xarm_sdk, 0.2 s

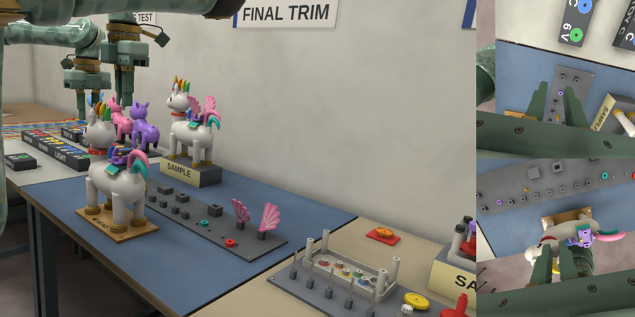R 414 23 258, 0 0 -100, -6 -100 0, 12. L 482 288 181, 0 0 -100, 100 -7 0, 25. Base. Camera -50 -652 355, 77 59 -25, 62 -78 8
right.set_servo_cartesian([414.0, 23.3, 258.2, 179.8, 0.0, -3.3])
right.set_gripper_position(89)
left.set_servo_cartesian([482.0, 288.4, 181.0, -180.0, 0.1, 86.1])
left.set_gripper_position(196)
base.move(0.0, 0.0, 0.0)

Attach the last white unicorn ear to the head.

right.set_servo_cartesian([399.8, 41.2, 274.1, 179.6, 0.3, -3.0])
right.set_gripper_position(0)
left.set_servo_cartesian([482.0, 288.6, 181.0, -180.0, 0.1, 86.2])
base.move(-0.1, 0.0, 0.0)
